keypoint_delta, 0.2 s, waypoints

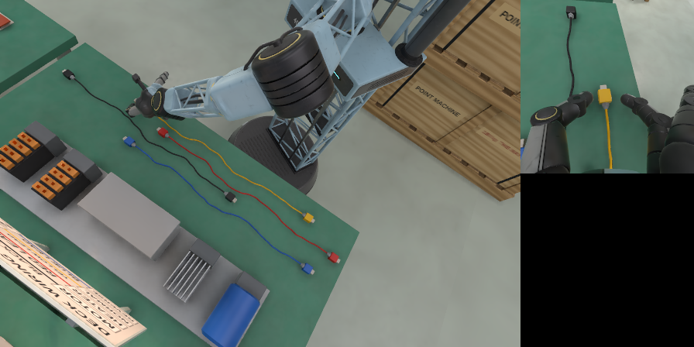R -241 931 663, -47 72 51, 67 -8 73, 48, tips 0 -37 176, 30 125 157, 0 34 178, -30 123 159. Base. Camera 1825, 19 90 40, 98 -21 0

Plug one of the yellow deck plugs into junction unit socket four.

R498515502503500503496501495t500504500i500499500m500497501r500502498 B500500500
